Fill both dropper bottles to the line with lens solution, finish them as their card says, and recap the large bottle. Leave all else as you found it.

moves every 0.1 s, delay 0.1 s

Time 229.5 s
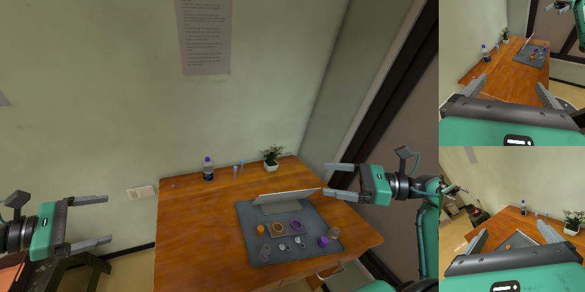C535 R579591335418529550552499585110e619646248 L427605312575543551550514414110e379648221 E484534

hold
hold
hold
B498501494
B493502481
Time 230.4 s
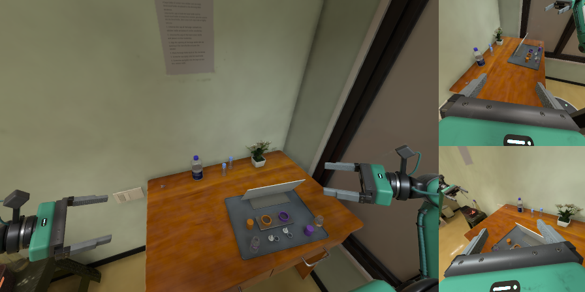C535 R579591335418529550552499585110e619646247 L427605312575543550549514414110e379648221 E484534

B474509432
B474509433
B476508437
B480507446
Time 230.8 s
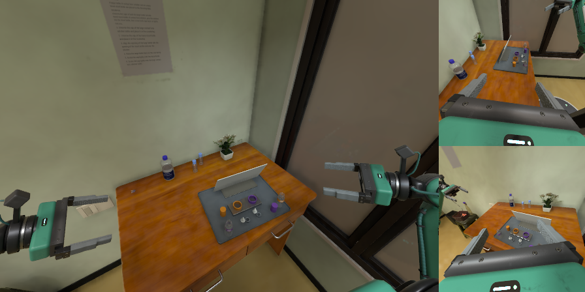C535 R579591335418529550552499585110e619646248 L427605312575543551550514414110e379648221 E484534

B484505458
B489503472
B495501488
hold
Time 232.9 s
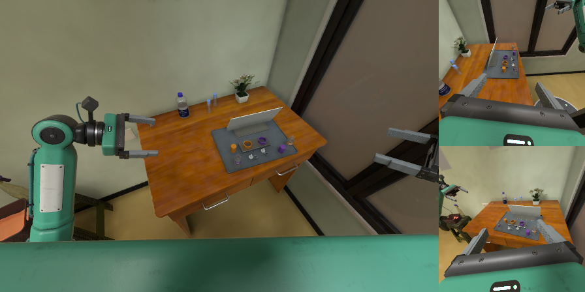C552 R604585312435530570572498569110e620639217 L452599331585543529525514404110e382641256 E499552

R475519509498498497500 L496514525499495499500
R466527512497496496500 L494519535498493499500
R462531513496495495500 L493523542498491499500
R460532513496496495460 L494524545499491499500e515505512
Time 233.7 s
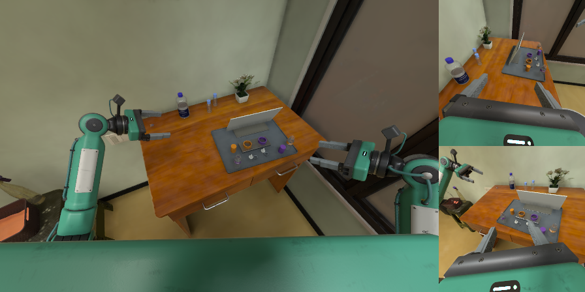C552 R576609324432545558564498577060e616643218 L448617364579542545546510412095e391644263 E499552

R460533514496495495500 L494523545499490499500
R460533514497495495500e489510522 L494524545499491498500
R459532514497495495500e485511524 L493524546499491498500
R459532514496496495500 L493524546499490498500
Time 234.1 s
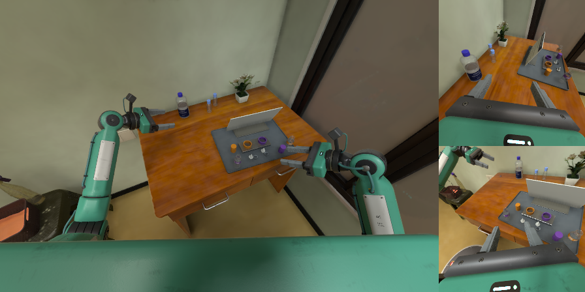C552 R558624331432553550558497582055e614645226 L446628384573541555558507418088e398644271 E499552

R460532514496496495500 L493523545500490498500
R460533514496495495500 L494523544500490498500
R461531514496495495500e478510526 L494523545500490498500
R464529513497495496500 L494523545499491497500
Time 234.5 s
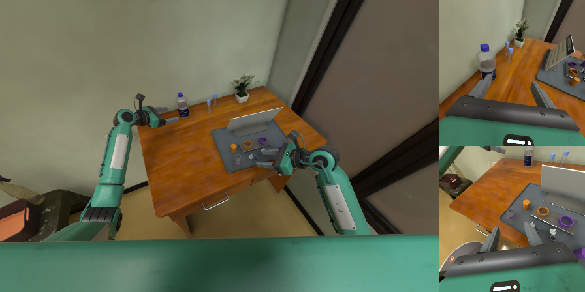C552 R540640338433561542552499585055e607649237 L443639405565540564569504428088e406643280 E499552

R473521509498496497500 L494522543499491497500
R484513505498498498500 L495519539500492498500
R493505501 L496513528501494499500
L497507517500495499500
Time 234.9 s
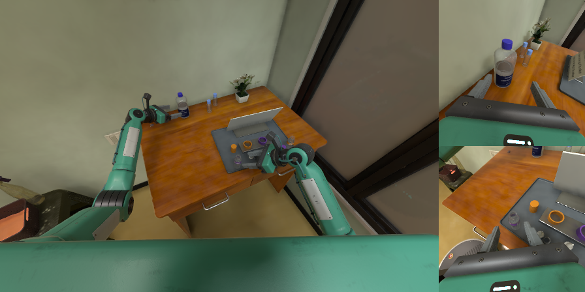C553 R530648342433565536548500588055e600652244 L441649423559538571577501436088e414638291 E499552

L498503507
hold
hold
hold
hold
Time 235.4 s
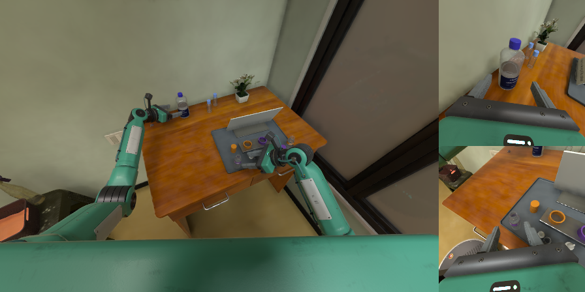C553 R530648342433565536548500588055e600652244 L440650426557538573579500439088e416636294 E499552

hold
L500498499
hold
L500498499
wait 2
R498502500500500500495 L502501502501500500495
R496506503 L505503506
R492511507500500500495 L510507513500500500500
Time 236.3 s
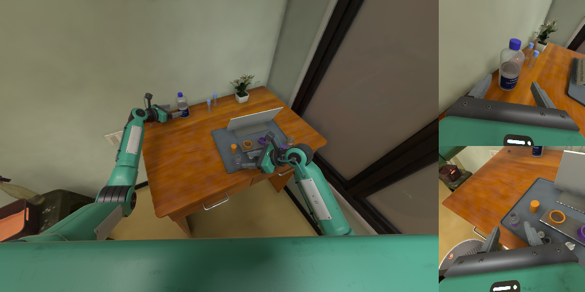C553 R530649342433565536548500588050e599652245 L441651427557537573579500439083e417636295 E499552

R488516509 L513511518500500500495
R485520511 L516513521
R484520512501500500495e483505507 L515513522500500500497
R486516509e485505506 L514510519
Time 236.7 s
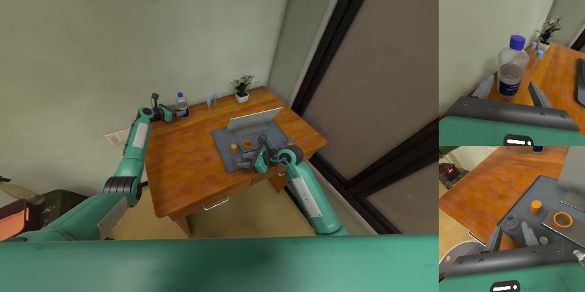C553 R525656346433565536548500588045e595653246 L445656434557537573579500439078e421631302 E499552

R488512506500500500497e488503505 L512508515500500500495
R490509505 L511505512
R491508504 L509503509500500500497
R494505502 L506502506
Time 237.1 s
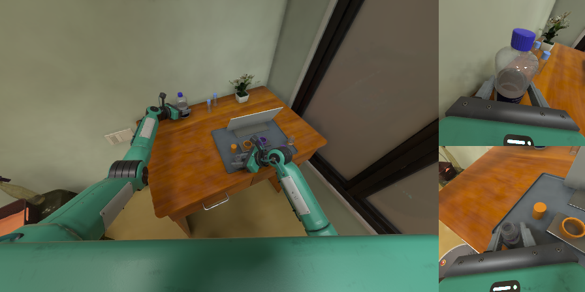C553 R519663350433565536548500588037e589655249 L451660443557537573579500438067e428619313 E499552

R496503501 L504501503
hold
hold
R500499499500500500495 L500498498500500501495
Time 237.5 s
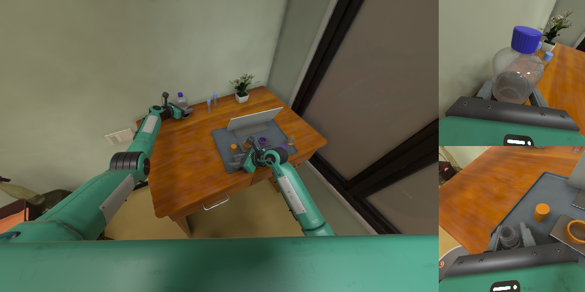C553 R518664351433565536548500588037e588655249 L453661444557537573579500438067e429617315 E499552

hold
L500499498500500500495
R500499500500500500495
hold
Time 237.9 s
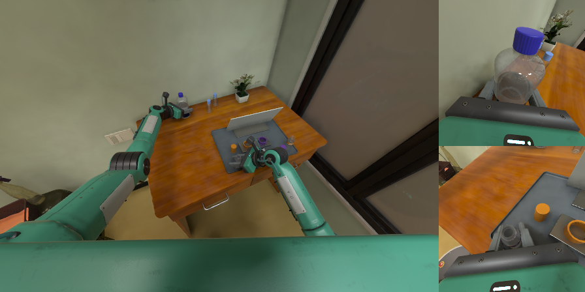C553 R518664351433565536548500588032e588655249 L453661444557538573579500438061e429617315 E499552

R500499499
L500499498500500500495
R500499499501500500495
hold
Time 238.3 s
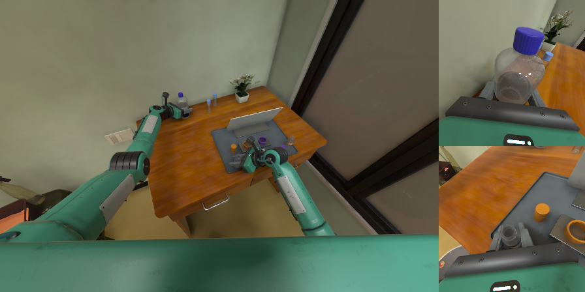C553 R518664351433565536548500588030e588655249 L453661445557538573579500438060e429617315 E499552

R500499499500500500500
hold
L500498498
R500495500 L499494498
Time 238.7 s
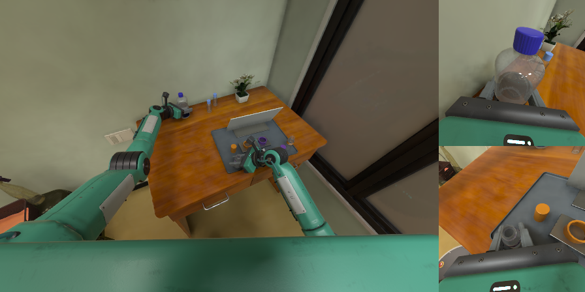C553 R518664351433565536548500588030e588655249 L453661444557537573579500438060e429617315 E499552

R500489499 L499487498
R499482498 L501477496
R496478497500499500500 L504474491500502500500
R483481490500494500500 L514481475500506500500
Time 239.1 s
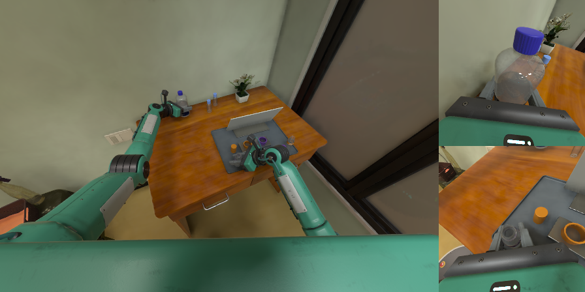C553 R517660351433565536548500588030e589655250 L453657444557538573579500438060e428620312 E499552

R468487484500490500500e487501513 L524489461501510500500
R459492479500487500500e482502513 L530496453501513500500
R455493477500486500500e481501514 L530496452500514499500
R455494477500486500500e481500515 L531496451500514499500e496521475
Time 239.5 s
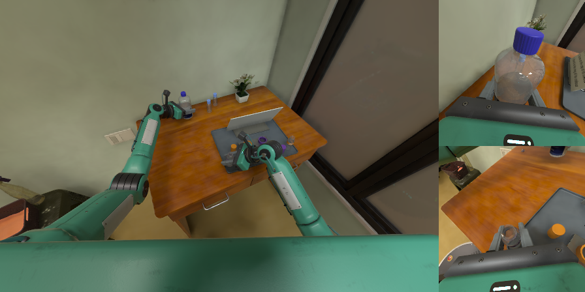C553 R503654344429565525533500594030e583655257 L464652426568538563568501427060e426635298 E499552

R456495477500486500500e480500515 L531496452501514500500e496518476
R458495478500486500500e479499514 L531496452500514500500e498516478
R463498480500488500500e480499512 L531497452500514499500e500515479
R476504487500492501500 L530497452500514499500
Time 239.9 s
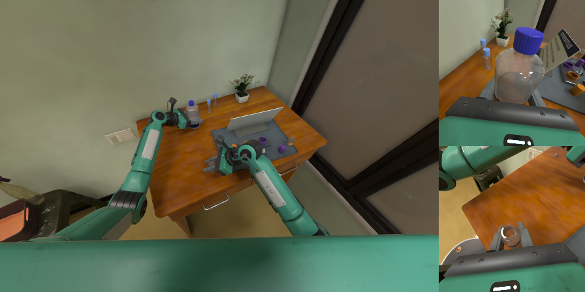C553 R485652336425566511515500599030e576655262 L476651408578538550554500416060e424641289 E499552

R490511494 L528499455500513500500
R499508498 L519505470501509500500
L509511487
L503508496
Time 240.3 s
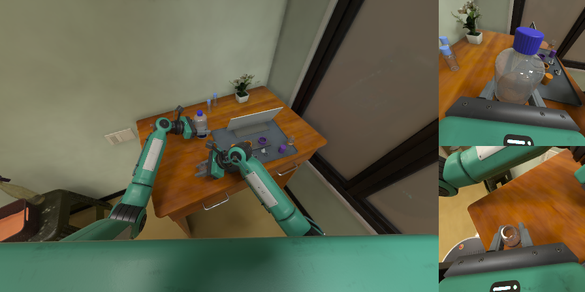C553 R479656333424565506508500600030e573655262 L487652390586537536538500408060e425647281 E499552

hold
R500499499 L500499499
hold
R500500499 L500500499
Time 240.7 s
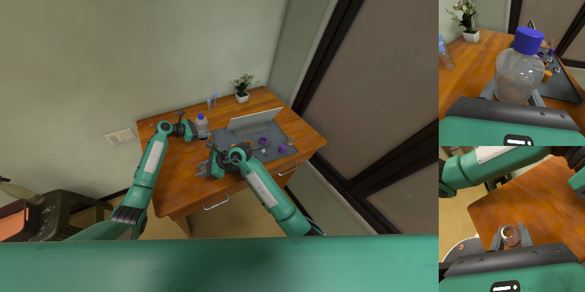C553 R479656333424565506508500600030e573655262 L487654389586537535538500408060e425647280 E499552

R500506499 L500505499
R500511499 L501510499
R500513499 L501513499
R501513499 L500513499
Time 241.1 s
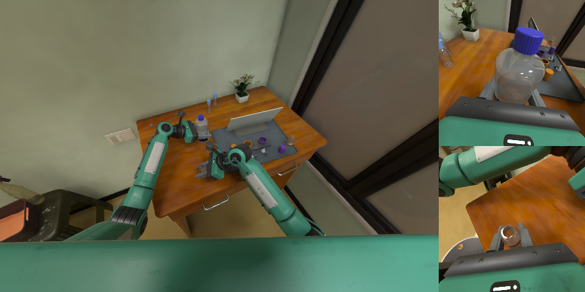C553 R479658333424565506508500600030e573655261 L487657389586537535538500408060e425648280 E499552

R501510499 L500509499
R500505500 L500504499
hold
hold
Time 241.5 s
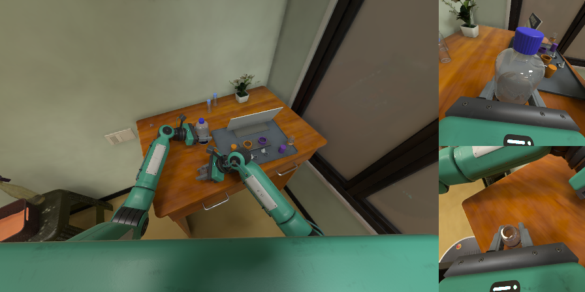C553 R479663333424565506508500600030e574656260 L487661389586537535538500408060e426648279 E499552

hold
R500499499501500500522
hold
hold
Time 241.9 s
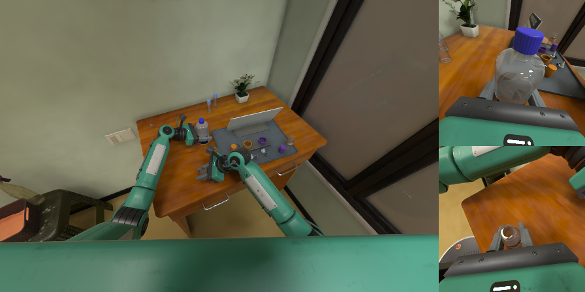C553 R479663333424565506508500600045e574656260 L487661389586537535538500408060e426648280 E499552

hold
R502498499
R506495499
R512489499e504499501
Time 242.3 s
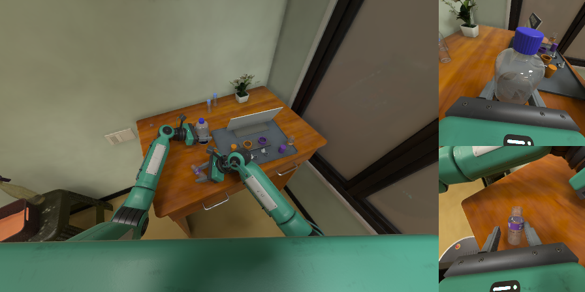C553 R479663333424565507508500600052e574656260 L487661389586537535538500408060e426648280 E499552

R518483499e509498501
R523481498e514497502
R527480499500501499500e517497502
R534484503500506498500e519497496
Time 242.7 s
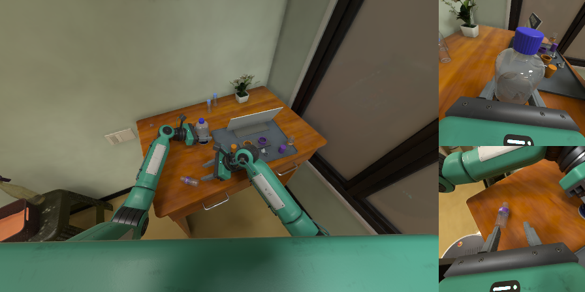C552 R488655332424565507508499600052e581655260 L487661389586537535538500408060e426648280 E499552

R543492511500514498500e522498487
R549499515500519498500e523499480
R551501517500521498500e520500478
R551501517501521498503e517499477
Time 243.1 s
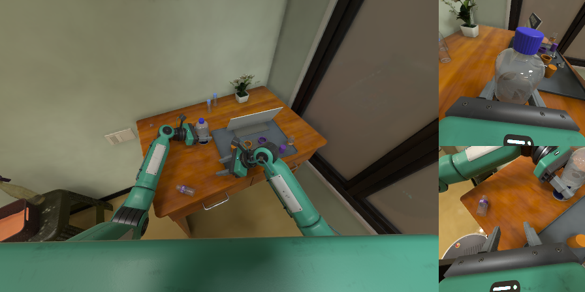C552 R507652337430567523530499595052e590654251 L487661389586537535538500408060e426648280 E499552

R551501517501521498500e515499476
R551501517502521499500e512499476
R551500517502521501500e509500476
R552500516503522501500e506500477
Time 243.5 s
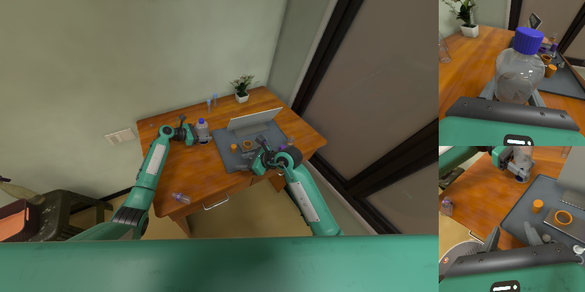C552 R530653344442568545559497581055e596654241 L487661389586537535538500408060e426648280 E499552

R552500516503522501500e503501478
R552500516504521502500e499501480
R552500517504521503500e495502482
R552499517505521504500e492502485
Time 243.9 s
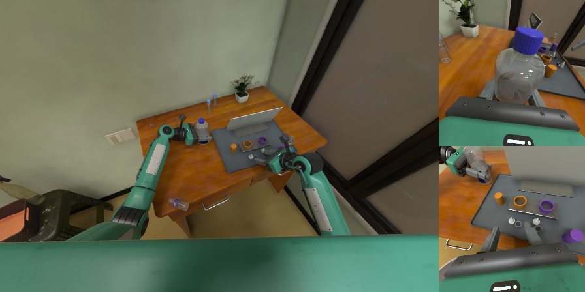C552 R551653350456564563579495561055e596654233 L487661390586537535538500408060e426648280 E499552

R552499516506520504500e490503487
R551500515506519504500e488504491
R549499515506519505500
R540499512505516504500
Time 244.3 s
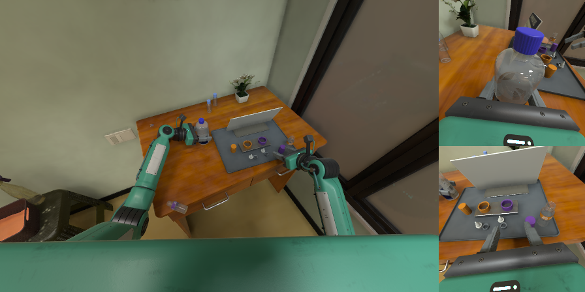C552 R577652358475555580595497531055e592655227 L487661390586537535538500408060e426648280 E499552

R527499508504510503500
R514499504503506501500
R505499501
hold
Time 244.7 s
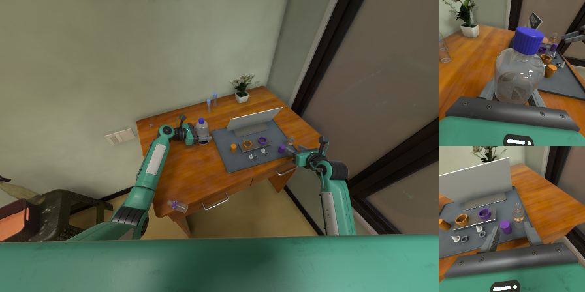C552 R588652361485550586598500517055e589656226 L487661390586537535538500408060e426648280 E499552

hold
hold
hold
hold
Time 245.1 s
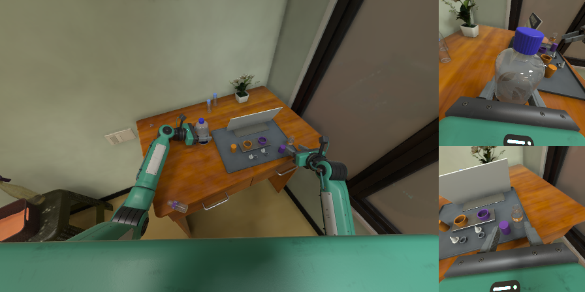C552 R588652361485550586599500517055e589656226 L487661390586537535538500408060e426648280 E499552

R498499499
hold
hold
hold
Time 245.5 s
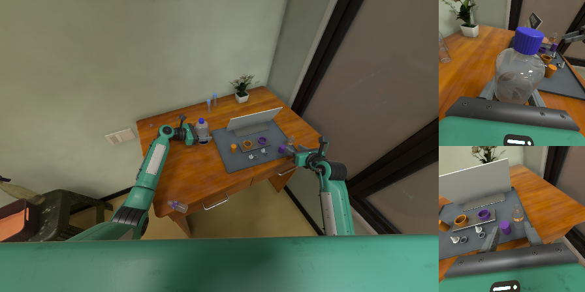C552 R588652361485550586599500517055e589656226 L487661390586537535538500408060e426648280 E499552

R500501503500500500495
R501503508
R502505516500500500495
R502507522500500500495
R502509525
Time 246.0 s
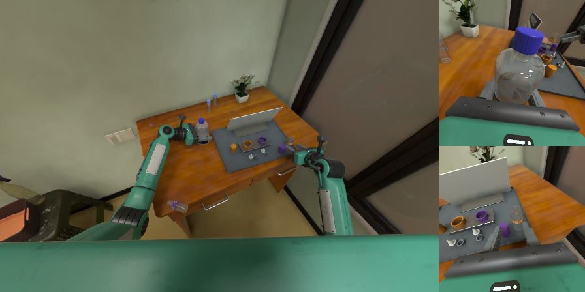C552 R589654366485550586599500517045e589656232 L487661390586537535538500408060e426648280 E499552

R502510526
R500509522
R498509517500500500495
R496511513
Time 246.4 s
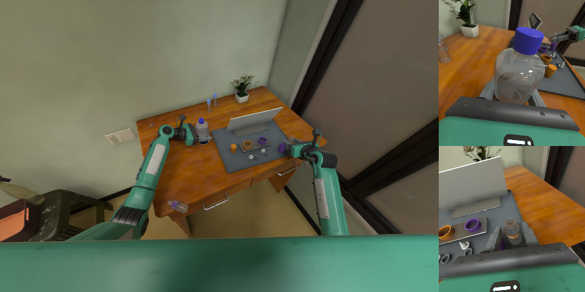C552 R590658377485549586599500517040e589656241 L487661390586537535538500408060e426648280 E499552

R496510510499499499497
R497511506
R497510503499500499495
hold
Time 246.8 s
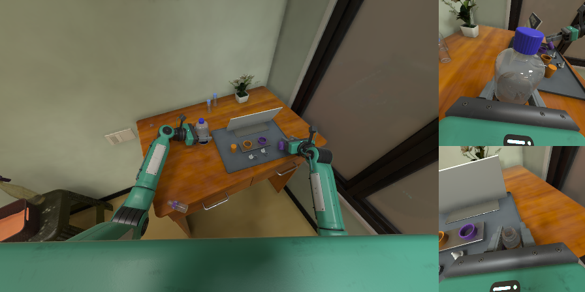C552 R589659382485548586599500517036e589656245 L487661390586537535538500408060e426648280 E499552

R498507497498499499495
hold
R498507497499500500495
hold
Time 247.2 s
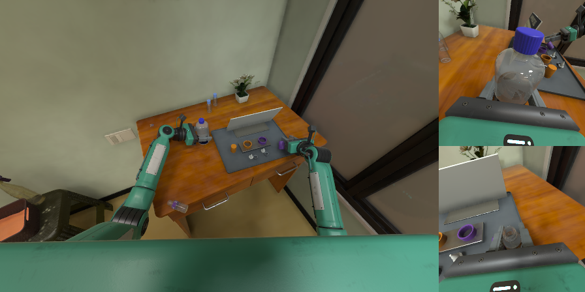C552 R589660383485549586599500517030e588656246 L487661390586537535538500408060e426648280 E499552

hold
R498502497
R498496497
R497485497499499499500
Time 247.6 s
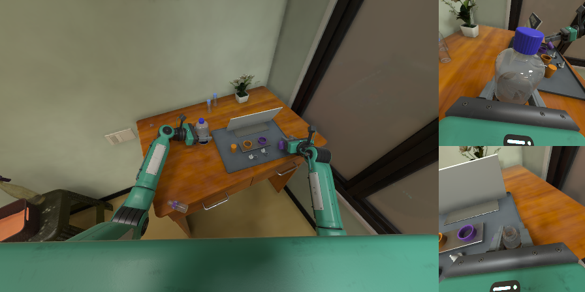C552 R589659382485549586599501517030e588656245 L487661390586537535538500408060e426648280 E499552

R494474497500498499500
R482467495500494500500
R469466492500489500500
R460470490500487500500e504497509
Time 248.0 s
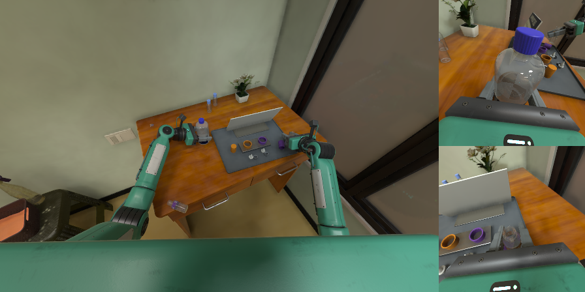C552 R585650381482550585598500521030e590655247 L487661389586537535538500408060e426648280 E499552

R456475489501486500500e500498509
R452483488501486501500
R450491488500486501500
R449496488500486500500
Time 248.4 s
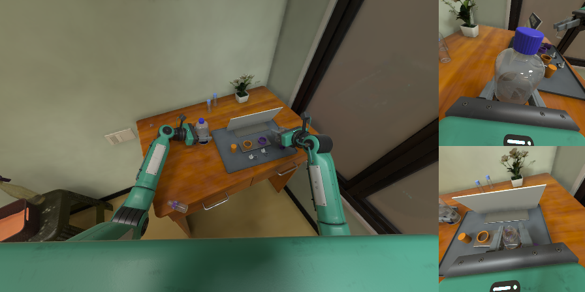C552 R566640377465549580592500540030e591654250 L487661389586537535538500408060e426648280 E499552

R448498487500486500500
R447498486500486501500e489502507
R447498486501486501500e487502508
R448499487501486500500e488501510
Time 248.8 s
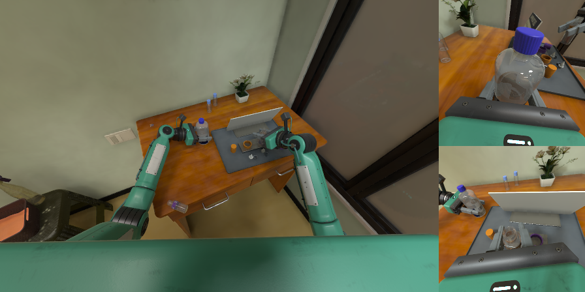C552 R540639372447549569580500561030e586655254 L487661389586537535538500408060e426648280 E499552

R449499486500486500500e488500512
R448499486500486500500e486500513
R448499486500486500500
R449499486500487501500
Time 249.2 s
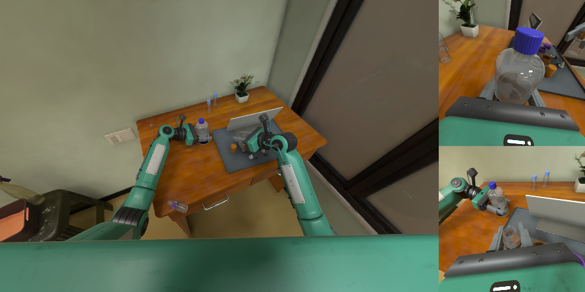C553 R517639366434549557565500576030e580655259 L487661389586537535538500408060e426648280 E499552

R450500486500487501500
R451506486500486500500e482499512
R453512487501486500500e482499510
R456519487500487500500e484499508
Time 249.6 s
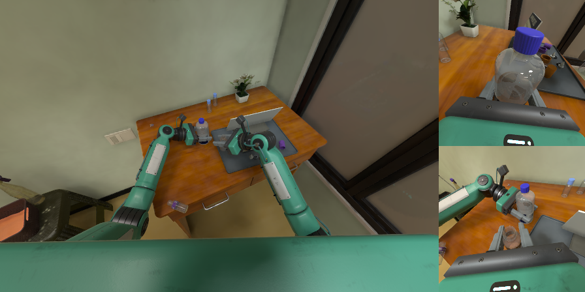C553 R497641362425549544550500586030e575654263 L487661389586537535538500408060e426648280 E499552

R462523488500488500500e487499507
R476522492500492501500e491500502
R490519496500496500500
R498511498
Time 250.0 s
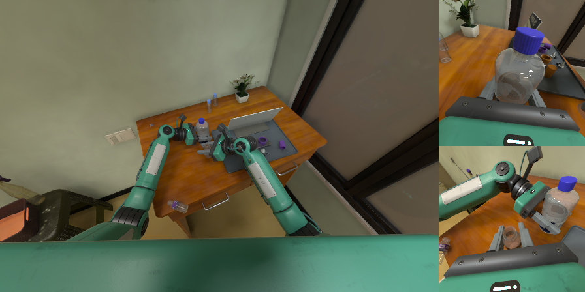C553 R481651358418548530535500594030e569655265 L487661389586537535538500408060e426648279 E499552

hold
hold
hold
hold
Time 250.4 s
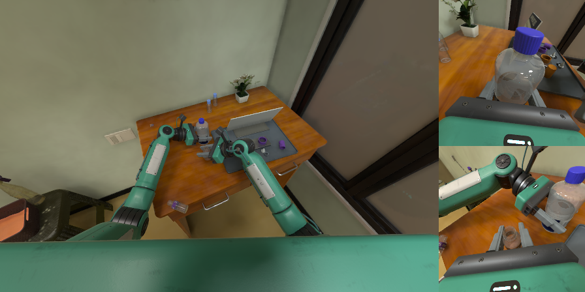C553 R480653358418549530534500594030e569655265 L487661389586537535538500408060e426648279 E499552

hold
R501500500
hold
R501499499
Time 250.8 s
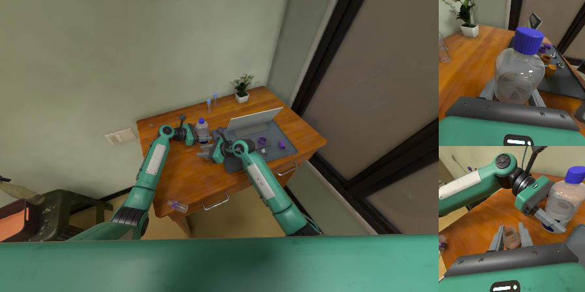C553 R480653358418549530534500594030e569655265 L487661389586537535538500408060e426648279 E499552

hold
hold
R500506499
R500512499
R500514500
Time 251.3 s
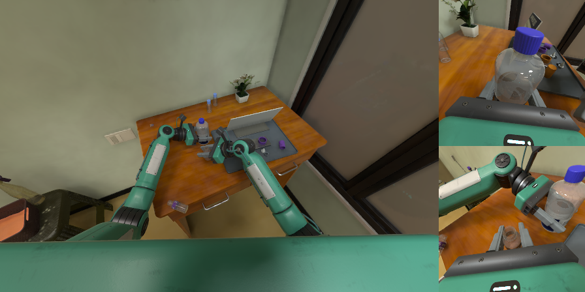C553 R481654358418549530534500594030e570655264 L487661389586537535538500408060e426648279 E499552

R500513500
R500510499
R500505499
hold
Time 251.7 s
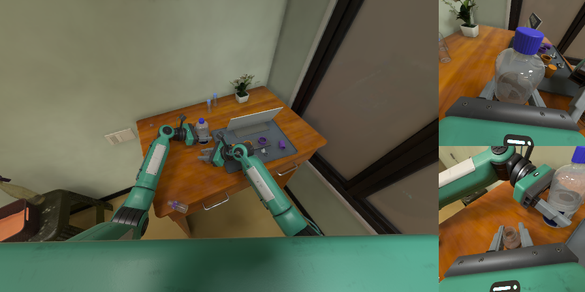C553 R481661358418549530534500594030e570655263 L487661389586537535538500408060e426648279 E499552

hold
hold
R500501499
R500503499
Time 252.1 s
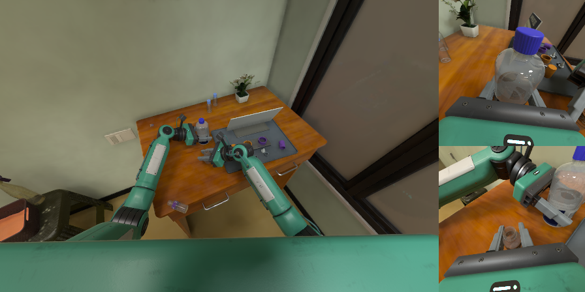C553 R481661358418549530534500594030e570655263 L487661389586537535538500408060e426648279 E499552

hold
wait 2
R500502499
R500503500
hold
